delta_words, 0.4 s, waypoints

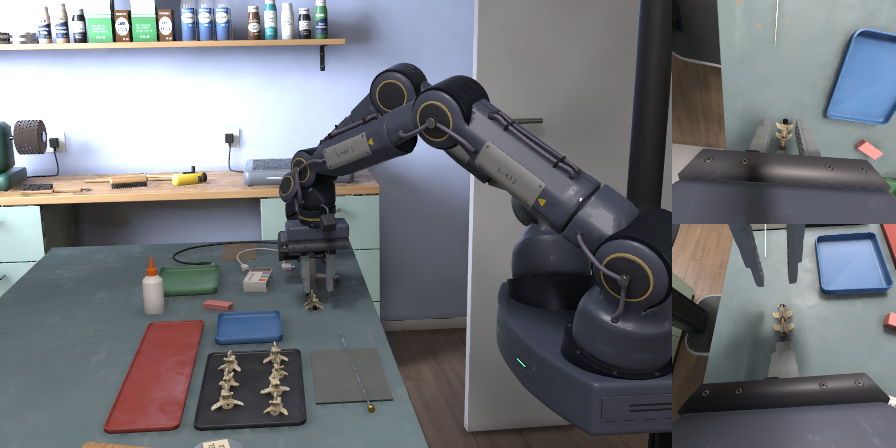R -58 480 1467, 10 78 -62, -99 0 -16, 0. L -41 441 1372, -1 100 6, -99 0 -16, 32. Base. Camera 499, 0 23 97, 100 2 0

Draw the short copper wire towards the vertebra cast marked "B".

R left 1 down 1 away 2 tipaway 0 open 16 L left 1 away 1 tipaway 0 B500500500
